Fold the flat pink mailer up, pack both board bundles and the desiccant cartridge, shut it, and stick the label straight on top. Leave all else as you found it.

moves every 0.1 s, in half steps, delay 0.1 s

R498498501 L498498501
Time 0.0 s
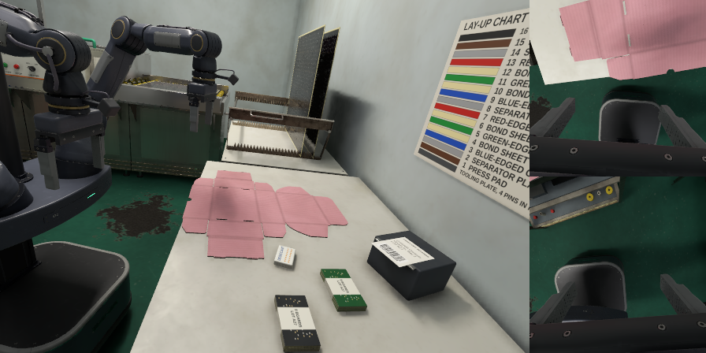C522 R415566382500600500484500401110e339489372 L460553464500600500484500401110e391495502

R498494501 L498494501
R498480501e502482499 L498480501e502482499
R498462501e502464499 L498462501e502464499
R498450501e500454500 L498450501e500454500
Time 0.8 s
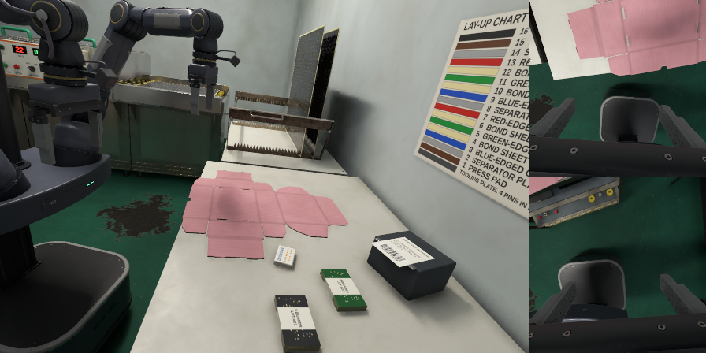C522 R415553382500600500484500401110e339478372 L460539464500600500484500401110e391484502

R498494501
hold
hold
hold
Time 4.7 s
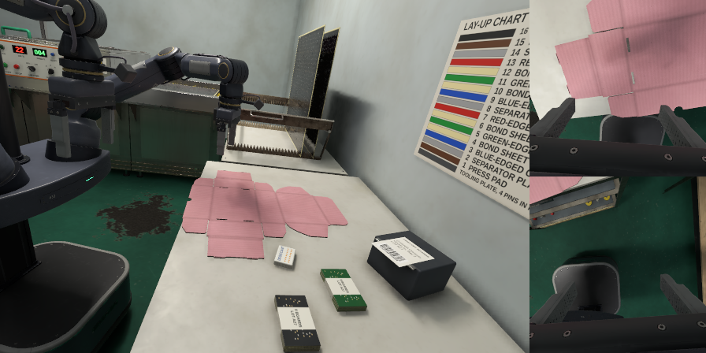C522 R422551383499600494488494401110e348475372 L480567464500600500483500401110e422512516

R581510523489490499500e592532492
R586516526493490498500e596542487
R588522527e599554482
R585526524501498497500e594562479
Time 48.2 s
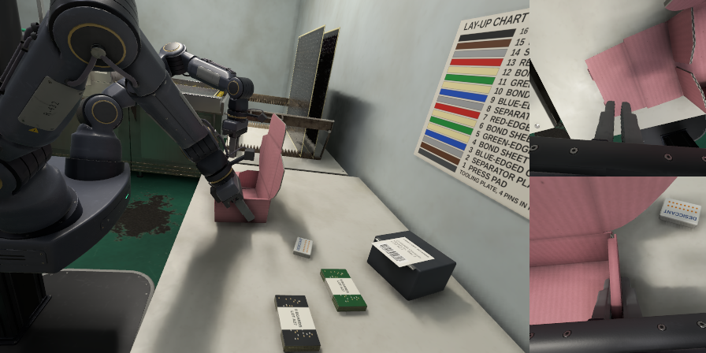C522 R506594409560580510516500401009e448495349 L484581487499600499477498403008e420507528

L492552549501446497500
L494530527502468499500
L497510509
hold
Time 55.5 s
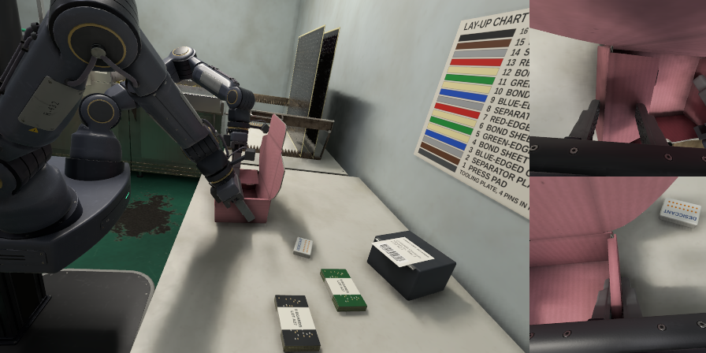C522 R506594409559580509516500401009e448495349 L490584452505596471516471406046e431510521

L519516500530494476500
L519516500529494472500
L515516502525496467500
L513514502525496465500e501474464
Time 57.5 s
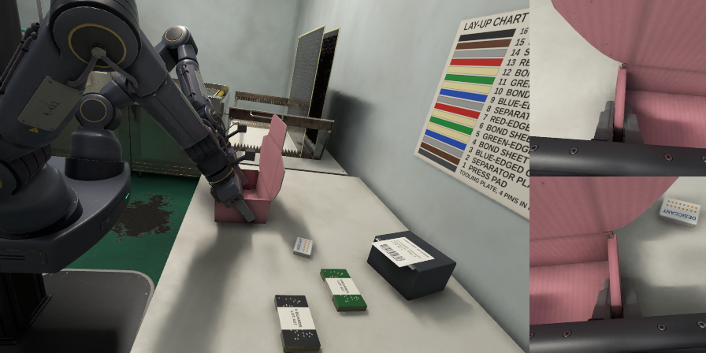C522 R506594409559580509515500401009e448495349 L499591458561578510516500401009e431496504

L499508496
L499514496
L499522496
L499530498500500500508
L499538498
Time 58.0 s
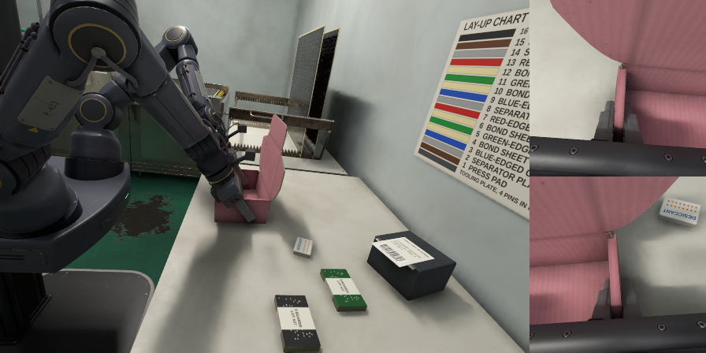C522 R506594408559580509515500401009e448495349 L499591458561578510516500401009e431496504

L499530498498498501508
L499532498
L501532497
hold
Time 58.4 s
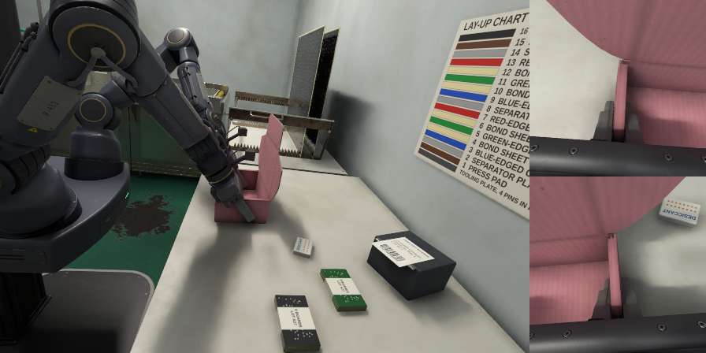C522 R506594408559580509515500401009e448495349 L499594458559580510516500401010e433497504

L502530499
L502528499
L502520499
L502512499
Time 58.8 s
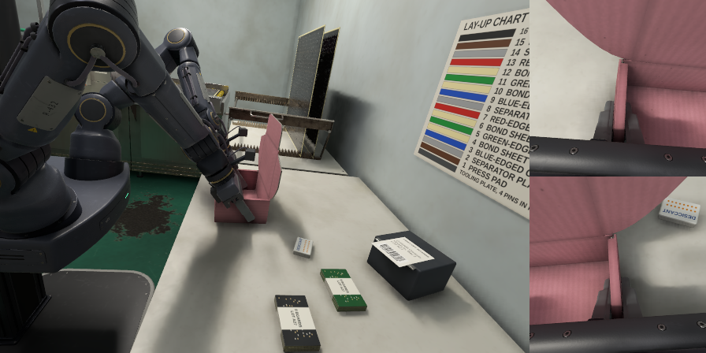C522 R506594408559580509515500401009e448495349 L499594458559580509516500401010e433497504

hold
L501510497
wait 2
R503498501503500495521 L501502497502500493520
R504494501 L501494497
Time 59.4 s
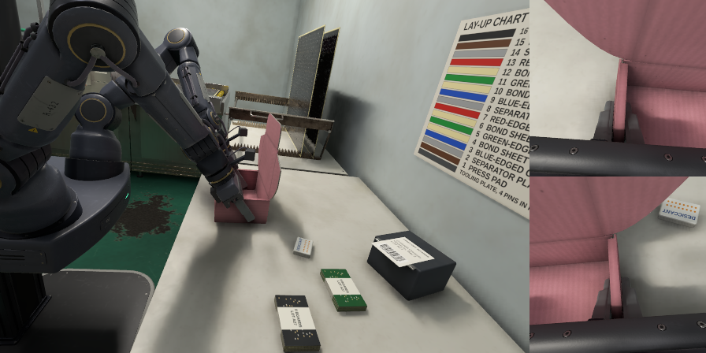C522 R506594408559580509515500401009e448495349 L499594458559580510516500401010e433497504

R504492501 L503490497
R502490499 L501488497500502494500
R496482499499500498500 L495482497
R491470499 L489470499
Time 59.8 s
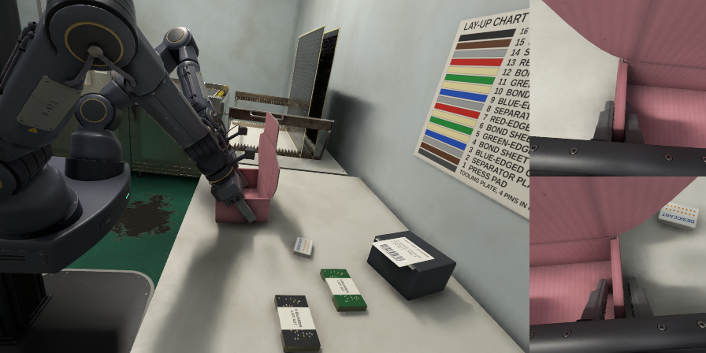C522 R506592408560579510516501401030e447495349 L499592458560579509515500401010e432497504

R491442499 L491442499
R491418499 L493416498e449464505
R478410496 L478410496
R458420494 L456422495
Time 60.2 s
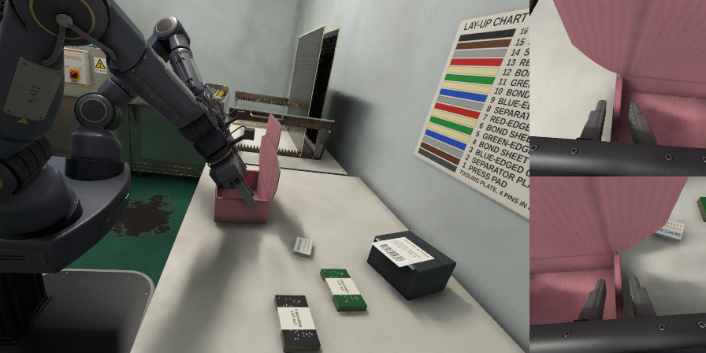C522 R504579408561579510516500401030e439489347 L497579457561579509515500401030e424490504

R432446490e431466482 L432446490
R421470487 L421468487
R445488490 L443488491
R480496498
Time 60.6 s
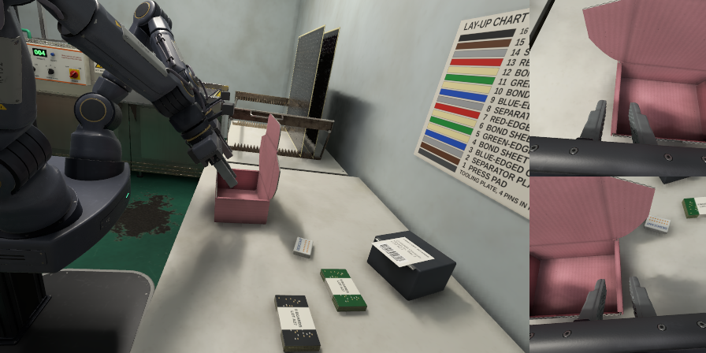C522 R491568406561579510516500401030e423481343 L483568455561578510515500401030e409482504

L500502500
hold
R497500499
hold
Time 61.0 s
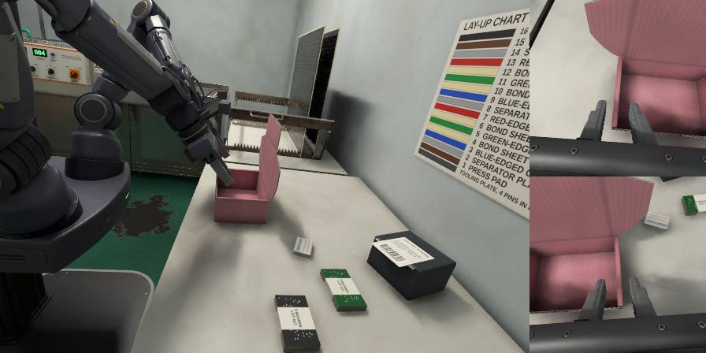C522 R490568406561579510516500401030e421480343 L482569455561579510515500401030e408481503

B504498502
B515494508
B528490515
B534488517
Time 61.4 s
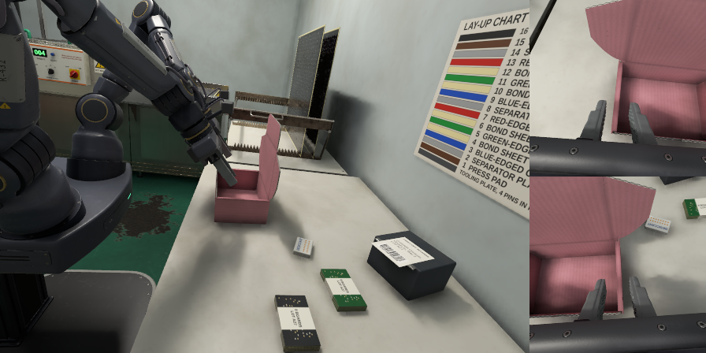C522 R494568407561579511517500401030e425480343 L485568456561578510517500401030e409481503

B529489514
B513495507
hold
hold
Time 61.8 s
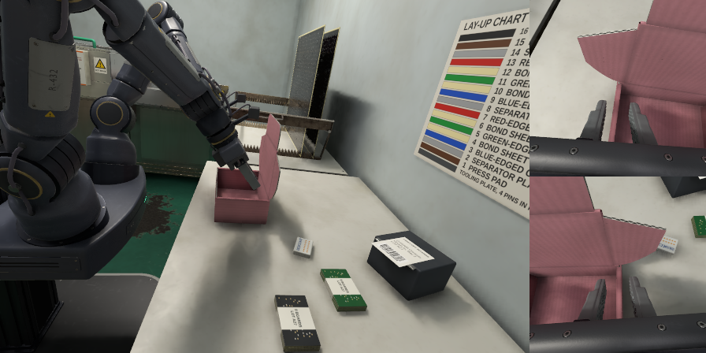C522 R505569408560579513520500402030e439480342 L495569457560579513520500402030e418481502

hold
hold
hold
hold
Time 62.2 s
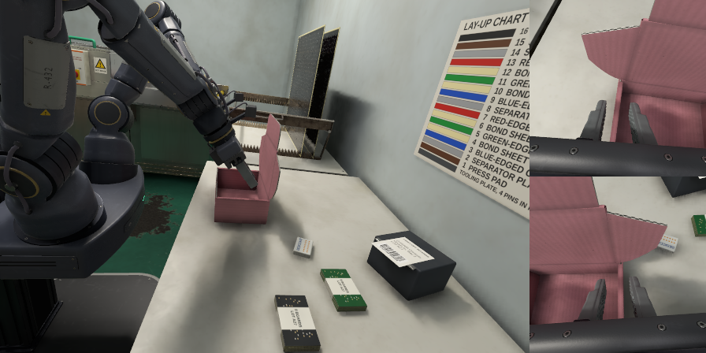C522 R504569408560579513520500402030e439480342 L494569457560579512520500402030e417481502

hold
R498500473499484503540 L492498509497500503500
R496500447497466503540 L489496518496502508500
R493496437497460503540 L485494519497502509500
R495496443497462503540 L487494519496502508500
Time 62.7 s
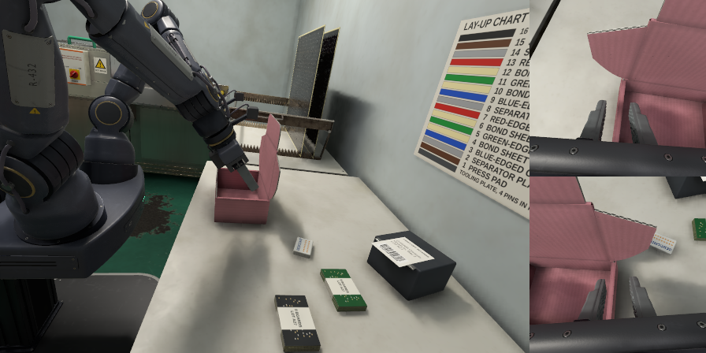C522 R504569403557580519532499405030e432479339 L493568459558580511520499402030e414480503

R497498451497466503540 L489496518496502508500
R497498451497468503531e471506473 L489496518496500508500
R497498451496470501500e477508472 L488496516496500508500
R496500447496468501500 L488496516496502508500
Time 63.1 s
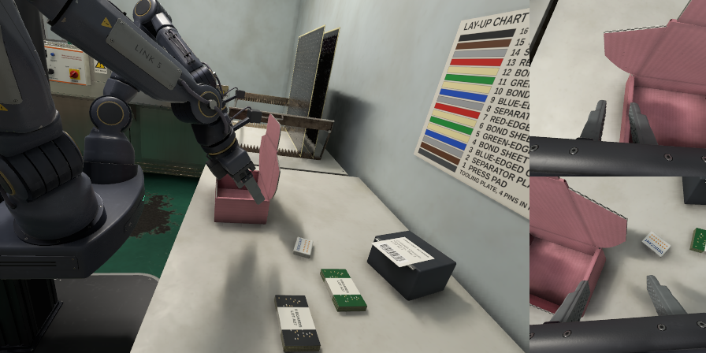C522 R503568391549582531555499416082e422478333 L491568463554584508519497402030e408479504

R494500441495462504500 L487496519494502508500
R493498437497460503500 L486496521494502508500
R494498428497454503500 L484494524495502510500
R494498412495446506500 L482492529493502513500
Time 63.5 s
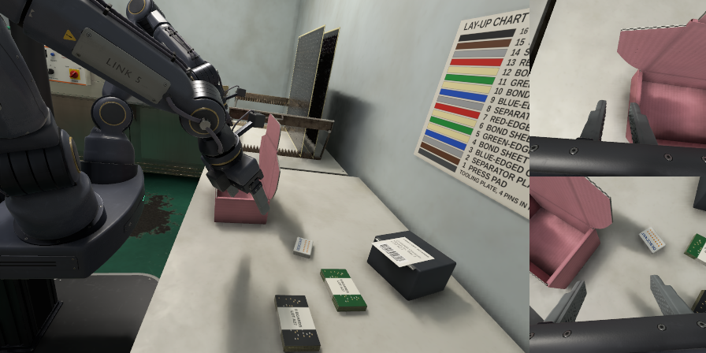C522 R503568379538583540575498434084e419482325 L488567467549587504517495402030e403478504

R506498406494440506500 L478492532492502515500
R532498415495438504500 L477492534492502515500
R562502437494444502500 L479492534492504513500
R587504463496454501500 L477492534492504515500
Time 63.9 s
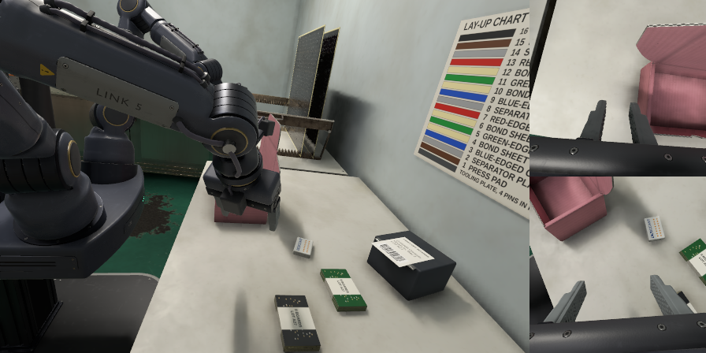C522 R505567361516586549595499470084e424495309 L484565473540592498517491402030e397477504

R602504485498464501500 L478492536492504515500
R605506495498470501500 L477492534492502515500
R604512497497472499500 L477492532492502513500
R601524500497474499500 L478492530492502513500
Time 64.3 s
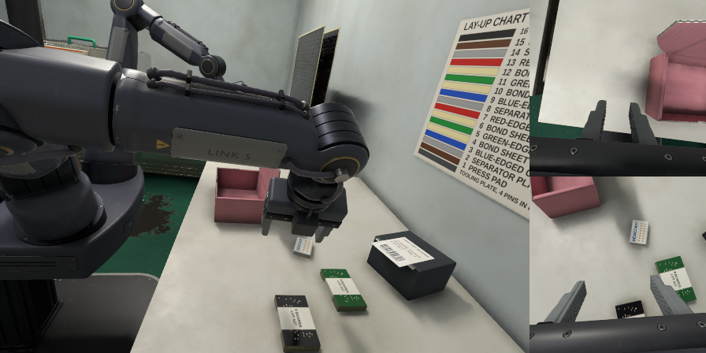C522 R526568355500586551600500500084e449513307 L480564481529595491516486402030e392477502

R587542504496482499500 L483494526493502513500
R563558508496490499500 L486496521497502509500
R536550508 L490496514497502505500
R516528503 L494496506
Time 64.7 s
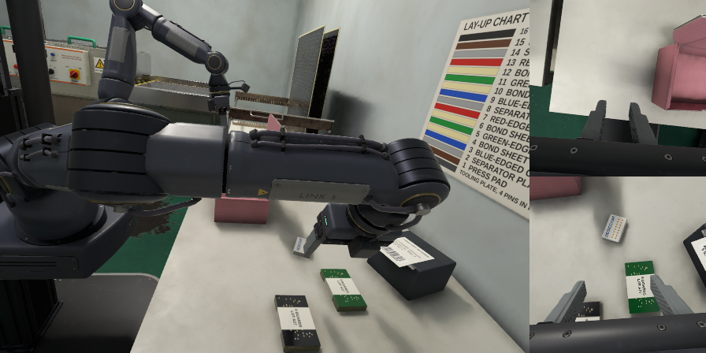C522 R544577355492586550599501514084e470527319 L476563486521597486515483403030e391476502

L497498503
hold
hold
hold
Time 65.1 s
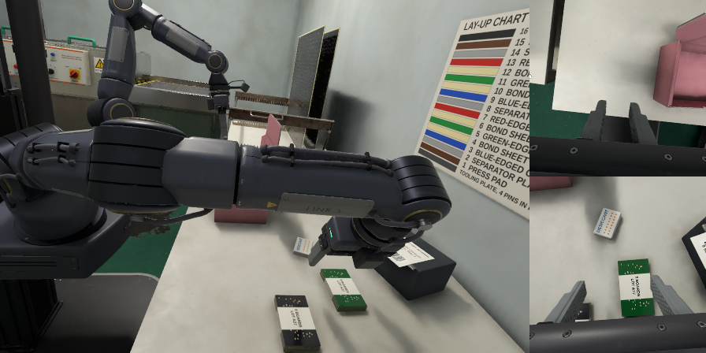C522 R546580356493587549599500514084e472530320 L476562487520597486515482403030e391476502

hold
L497500503
hold
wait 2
R517520501
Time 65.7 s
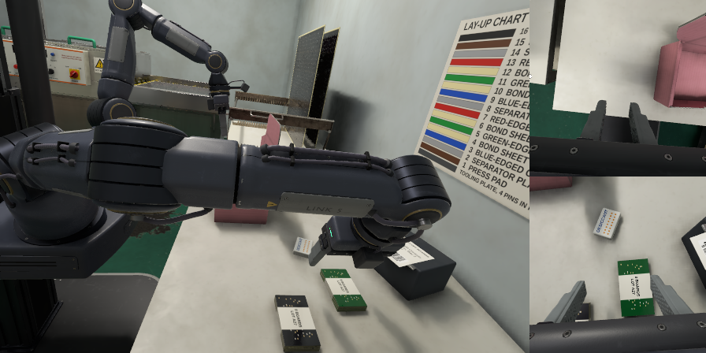C522 R546580356493587549599500514084e472530320 L476562487520597486515482403030e391476502

R534542500
R535554504
R525554505
R510546505
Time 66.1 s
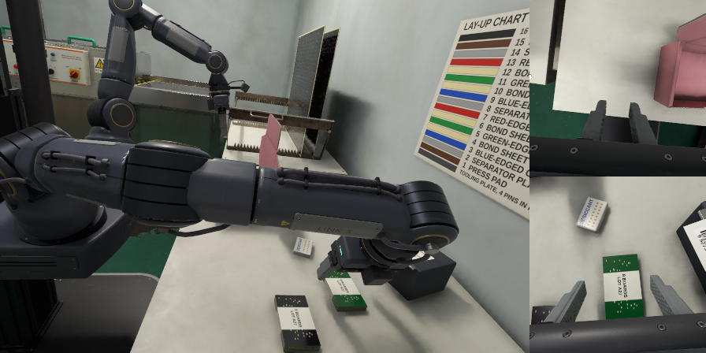C522 R552590356493587550599501514084e477536326 L476562487520597486515482403030e391476502

R502534506e501524497
R497516505
hold
R498498501 L498500501
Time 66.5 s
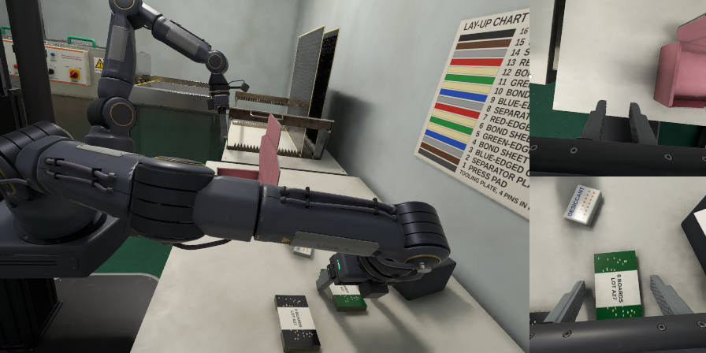C522 R553596357493587549599500514084e479541326 L476562487520597486515482403030e391476502

R497498499499500498496
R498498501
hold
hold
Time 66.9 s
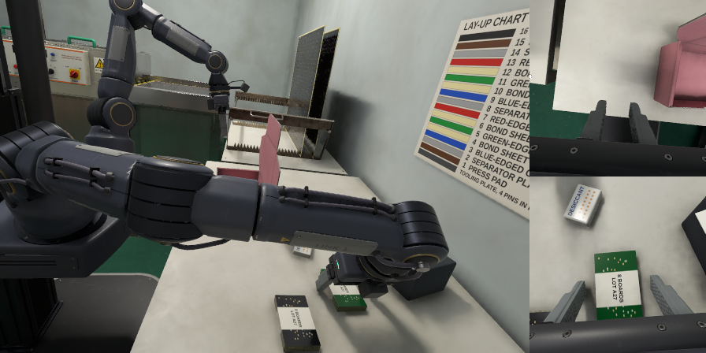C522 R553596357493587549599500514084e478541326 L476562487520597486515482403030e391476502

R498498501500500500496
hold
R498498501502500499496
hold
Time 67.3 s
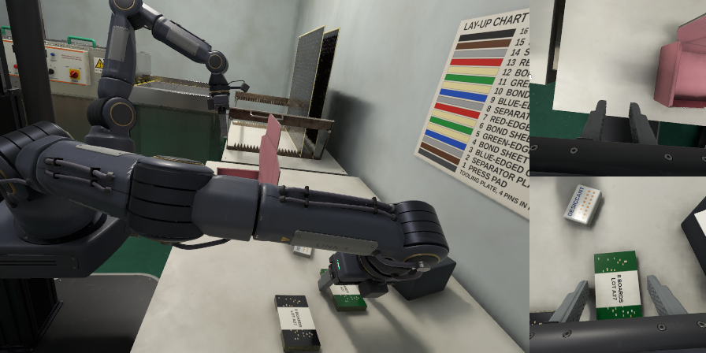C522 R553596357493587549599500514072e479541326 L476562487520597486515482403030e391476502

R497498499500502500496
hold
R498498501500500500496
hold
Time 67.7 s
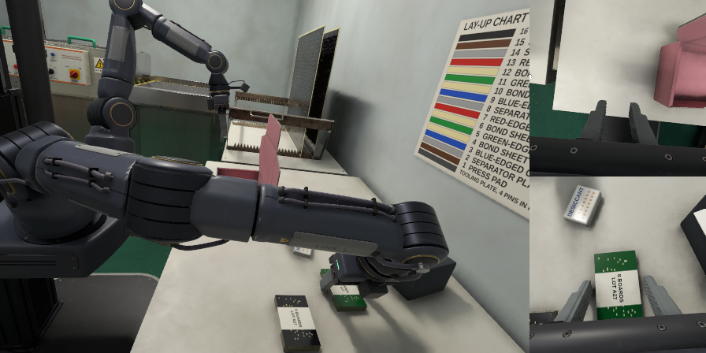C522 R553596357494587550599500513064e478541326 L476562487520597486515482403030e391476502

R498500501500500500496
hold
R498498501500500500496
hold
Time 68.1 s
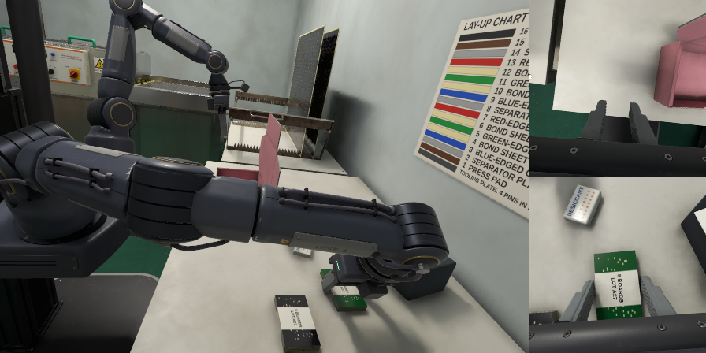C522 R553596357493586550599500513056e478541326 L476562487520597486515482403030e391476502

R498498501500500500496
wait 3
R491466499
R480434498
R463410495
